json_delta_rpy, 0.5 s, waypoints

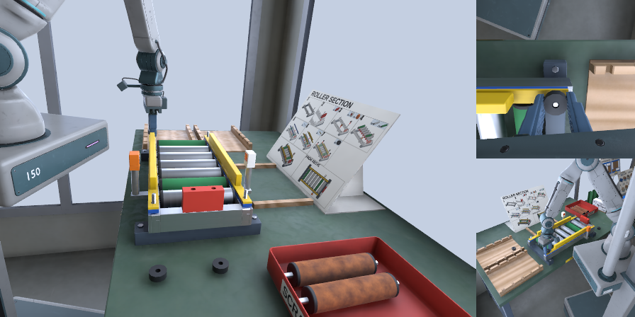R 240 360 94, 0 1 -100, -45 89 1, 27. Base. Camera 601 -544 367, -7 94 -34, 99 11 9

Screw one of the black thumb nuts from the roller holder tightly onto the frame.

{"arm": {"position": {"x": 1.6, "y": -1.7, "z": -4.2}, "rotation": {"roll": -0.3, "pitch": 0.3, "yaw": -68.8}, "grip": 0.20}}
